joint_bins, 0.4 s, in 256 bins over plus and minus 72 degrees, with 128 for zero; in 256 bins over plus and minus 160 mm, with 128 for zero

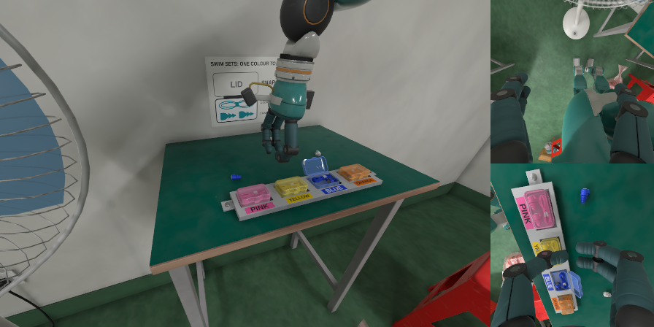R joints 97 94 -110 126 85 -53 84, 358 -342 68, 8 5 -100, 84 -54 4, 10, tips 0 -14 130, 12 13 131, -12 13 131. L joints 152 79 -109 138 -50 76 -15, 259 170 315, -1 0 -100, 0 -100 0, 126, tips 0 75 145, 12 -74 147, -12 -74 147. Torso joints 472. Base. Head -45 31. Camera 171 -64 246, 61 -61 -51, -71 -71 0

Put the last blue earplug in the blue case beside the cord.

121 102 133 108 127 134 150 20 128 128 128 128 128 128 128 128 128 128 128 128 128 128 128 128 255 128 128 128 128 128 128 128 128 128 128 128 128 128 128 128
